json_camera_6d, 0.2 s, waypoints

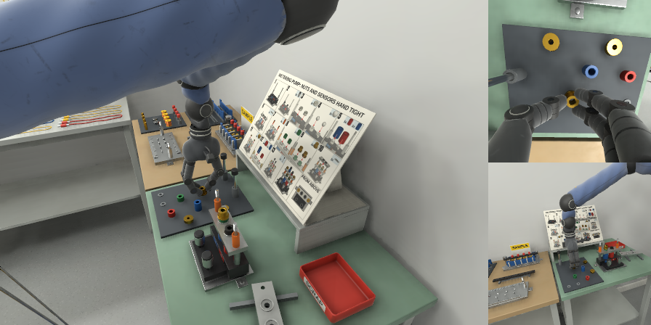R -130 75 899, -4 86 51, -92 17 -35, 9, tips 0 -15 176, 15 17 178, -15 15 178. Camera 1435, -2 -85 -53
{"arm": {"position": [-0.130, 0.075, 0.899], "rotation": [0.387, 0.487, -0.783, -0.922, 0.171, -0.348], "gripper": 0.009, "thumb": [0.000, -0.015, 0.176], "index": [0.015, 0.017, 0.178], "middle": [-0.015, 0.015, 0.178]}}

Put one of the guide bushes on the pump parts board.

{"arm": {"position": [-0.127, 0.089, 0.907], "rotation": [0.386, 0.487, -0.783, -0.922, 0.170, -0.348], "gripper": 0.000, "thumb": [0.000, -0.006, 0.172], "index": [0.015, 0.008, 0.174], "middle": [-0.015, 0.010, 0.176]}}
